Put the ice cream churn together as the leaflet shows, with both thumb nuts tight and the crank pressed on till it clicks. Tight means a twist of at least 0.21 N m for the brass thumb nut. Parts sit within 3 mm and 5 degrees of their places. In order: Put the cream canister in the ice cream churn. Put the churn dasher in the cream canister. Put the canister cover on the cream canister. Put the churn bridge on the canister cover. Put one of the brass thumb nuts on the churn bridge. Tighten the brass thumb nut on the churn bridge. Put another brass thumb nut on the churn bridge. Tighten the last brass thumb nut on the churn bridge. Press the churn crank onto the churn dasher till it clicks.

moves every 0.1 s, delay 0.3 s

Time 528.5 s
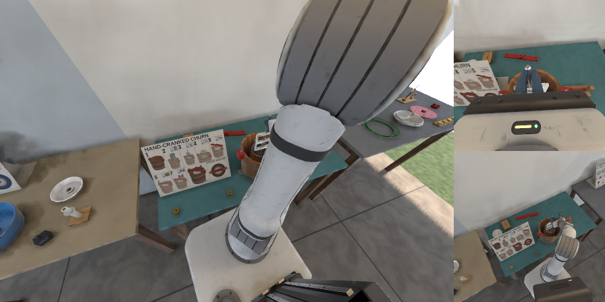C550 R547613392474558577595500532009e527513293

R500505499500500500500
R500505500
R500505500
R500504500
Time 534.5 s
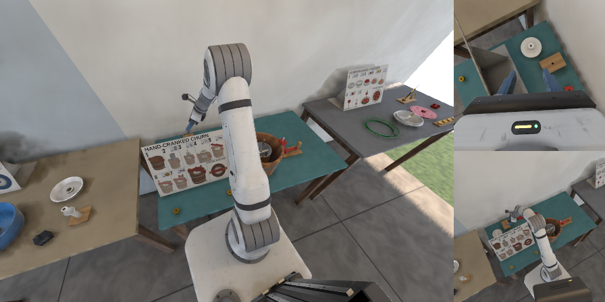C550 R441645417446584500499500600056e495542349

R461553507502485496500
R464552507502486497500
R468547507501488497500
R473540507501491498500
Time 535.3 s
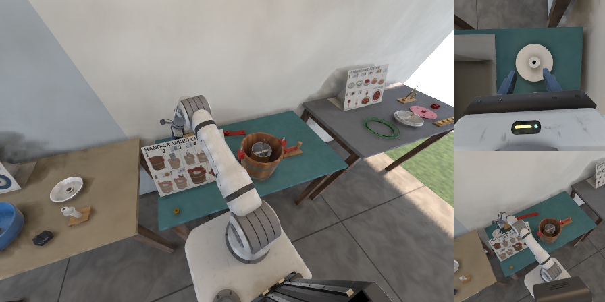C550 R410686422461590482459501591056e471585365

hold
hold
hold
R496504499
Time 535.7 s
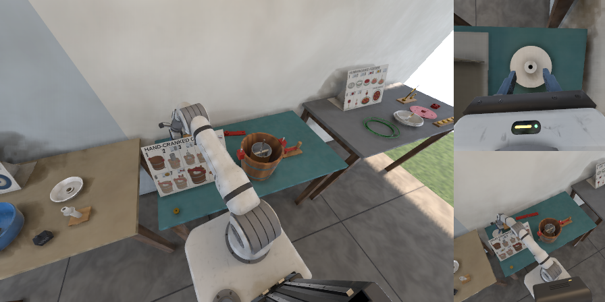C550 R408689423461590482457500590056e470587365

R492509497500500499500
R490517496
R490522496
R493519498
R497513499
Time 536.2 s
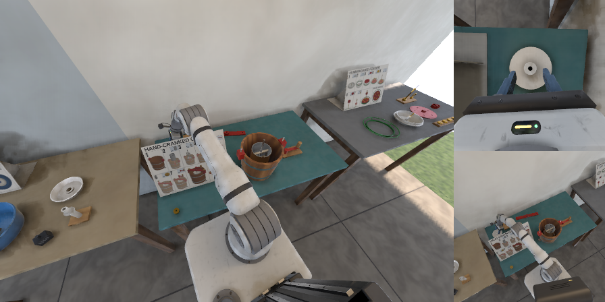C550 R405691422462591482457500590056e468591365

hold
hold
R500500500
R500500500500500500460
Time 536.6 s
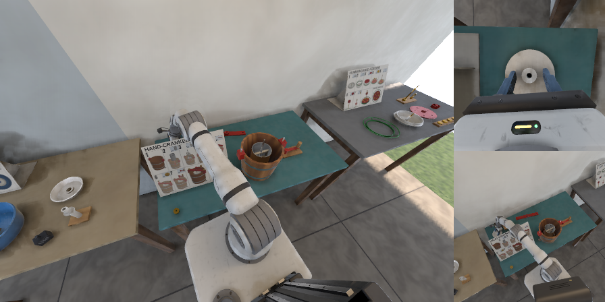C550 R403699422462591482457500590056e467596365

R500500500500500500460
R500499500500500500460
R500499499500500500460
R500500499500500500460
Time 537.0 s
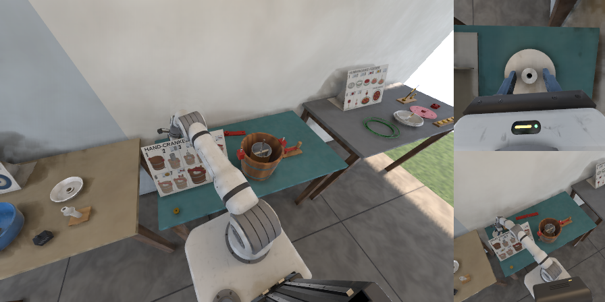C550 R403699422462591482457500590053e467597365

R500500500
hold
hold
hold
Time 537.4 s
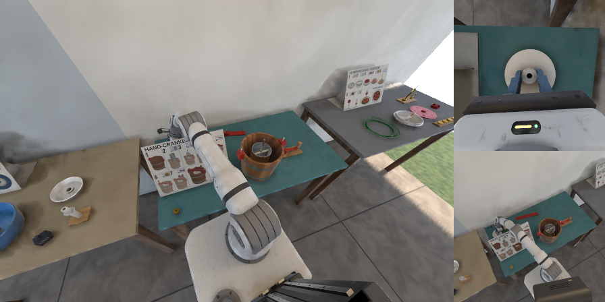C550 R403699422462591482457500590031e467596365

R500494500
R500485500500501500500
R502471499500503500500
R505460499500505500500
R509448499500507500500
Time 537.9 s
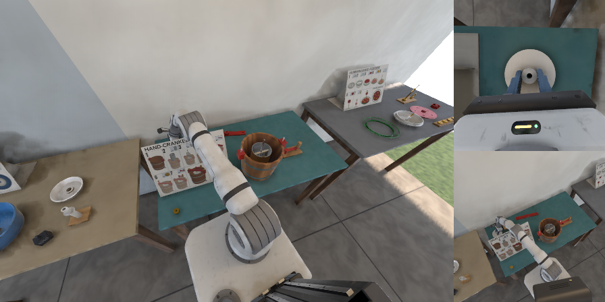C550 R403696422462591482458500591031e467594365

R514441498500510500500
R517438497500512500500
R519439496500513500500
R521440496500514499500
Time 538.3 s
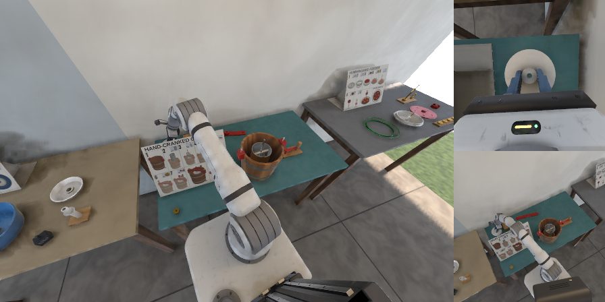C550 R407675421460591487468500595031e471574361

R524441495499514499500
R530444494499515500500
R537449493500516500500
R545457490500516500500
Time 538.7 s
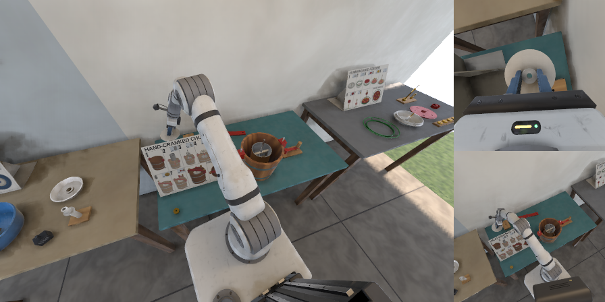C550 R416650419458591495488500599031e480552351

R551464489500517499500
R555472488499517499500
R558478487499517500500
R560485487500518500500
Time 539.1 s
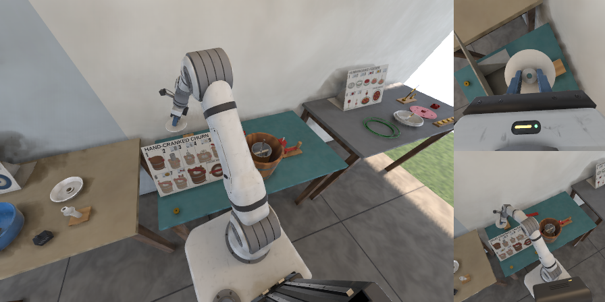C550 R434631415458591506513500599031e493534338

R562490487500518499500
R563494487500517499500
R563497487500517499500
R563499487499518499500
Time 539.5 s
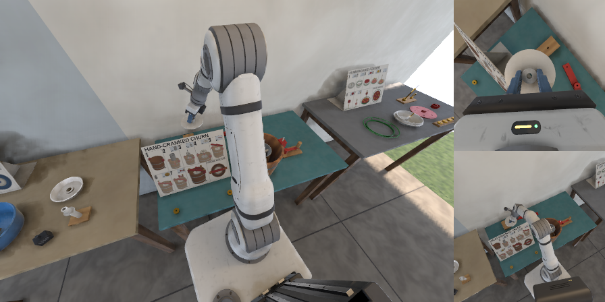C550 R460623410461590516538500592031e506522324

R563500487499518499500
R564500486500517500500
R564500486500516500500
R564500486500515499500
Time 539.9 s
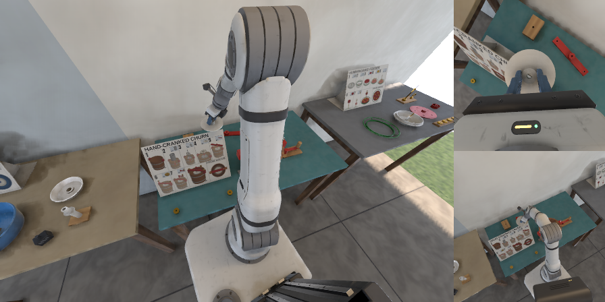C550 R487622404466591525561500579031e516517313

R564501487500515499500
R564501487500514499500
R564501486499513499500
R561503487499512499500
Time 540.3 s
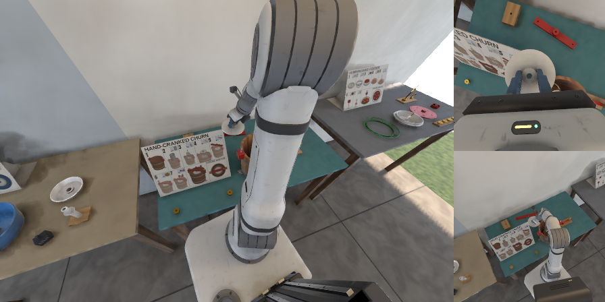C550 R514622397473590533578500563031e522514304

R556508488500511499500
R543514491500509499500
R530519494500506499500
R515519498
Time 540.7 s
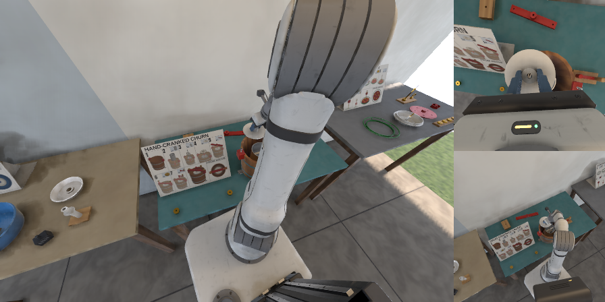C550 R540624391479590537588500548031e526514301

R506516500500501500500
R501508500500501500500
hold
hold
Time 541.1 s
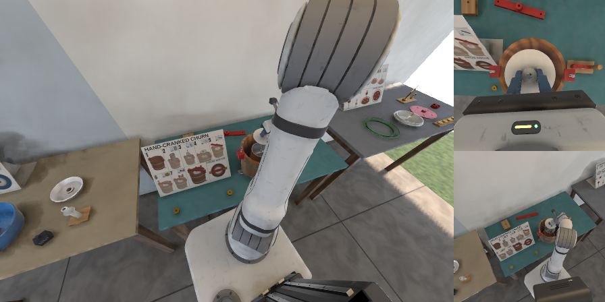C550 R548631390482591538590500543031e530515305

R500500500
hold
R501502501499500500500
R501504502
R501505502
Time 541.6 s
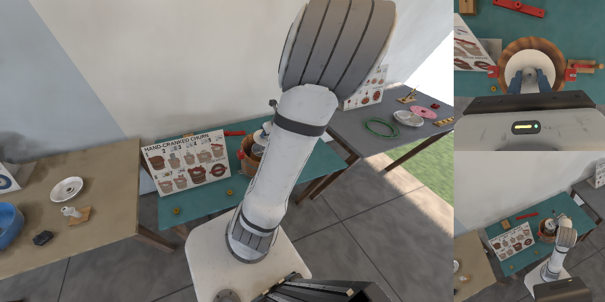C550 R548632390482591538590500543031e530516305

R501505500500500501500
R500505499
R500505500
R500504500
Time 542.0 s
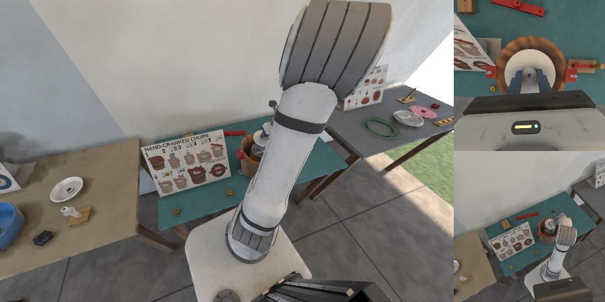C550 R548634390482591538590501543031e532516308

R500502500
hold
hold
R500506500
